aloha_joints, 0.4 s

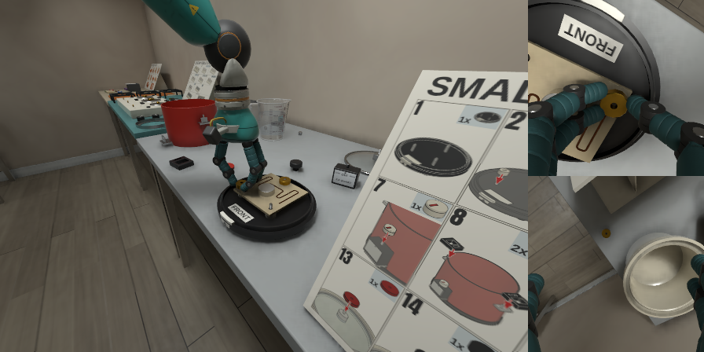R joints 102 90 -78 100 107 -94 -12, 440 -375 300, 0 0 -100, 71 71 0, 126, tips 0 -75 146, 12 74 147, -12 74 147. L joints 108 69 -127 101 -74 46 142, 451 309 57, 0 -4 -100, -18 98 -4, 17, tips 0 18 145, 12 -16 146, -12 -17 146. Torso joints 473. Base. Head 36 29. Camera 181 53 272, 71 51 -48, 59 -81 0
[1.891, 1.203, -2.212, 1.771, -1.293, 0.795, 2.471, 0.14, 0.000, 0.018, 0.145, 0.012, -0.016, 0.146, -0.012, -0.017, 0.146, 1.780, 1.570, -1.365, 1.745, 1.876, -1.647, -0.207, 1.00, 0.000, -0.075, 0.146, 0.012, 0.074, 0.147, -0.012, 0.074, 0.147, 0.473, 0.000, 0.000, 0.000, 0.626, 0.505]

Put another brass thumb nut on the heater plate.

[1.842, 1.208, -2.131, 1.748, -1.319, 0.864, 1.669, 0.02, 0.000, 0.010, 0.142, 0.012, -0.012, 0.144, -0.012, -0.012, 0.144, 1.780, 1.569, -1.365, 1.745, 1.875, -1.648, -0.207, 1.00, 0.000, -0.075, 0.146, 0.012, 0.074, 0.147, -0.012, 0.074, 0.147, 0.473, 0.000, 0.000, 0.000, 0.625, 0.505]
